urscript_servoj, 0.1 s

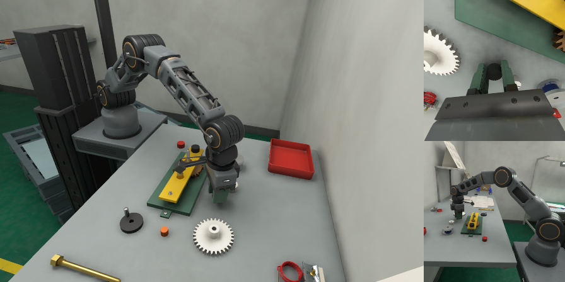R joints 31 46 70 0 65 -63, 543 -297 32, -1 0 -100, -52 85 0, 27. Torso joints 479. Base. Camera 621 -750 482, -19 83 -53, 97 25 5
servoj([0.5489, 0.8013, 1.2228, -0.0076, 1.1262, -1.0927])
rq_move(182)
set_torso([0.479])
set_base([0.000, 0.000, 0.0000])

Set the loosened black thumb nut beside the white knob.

servoj([0.5489, 0.8217, 1.2281, -0.0071, 1.1007, -1.0859])
rq_move(255)
set_base([0.000, 0.000, -0.0001])
